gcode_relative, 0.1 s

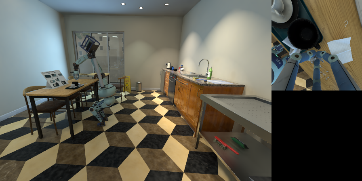R 442 -21 122, 6 7 -100, 49 -87 -3, 5, tips 0 -11 147, 3 3 147, -14 7 146. Base. Camera -691 1984 493, 2 -96 -27, -100 -3 2

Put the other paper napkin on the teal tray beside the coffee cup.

G91 G1 X-13.6 Y3.7 Z-0.6 A0.6 B0.2 C-4.0 S0.0
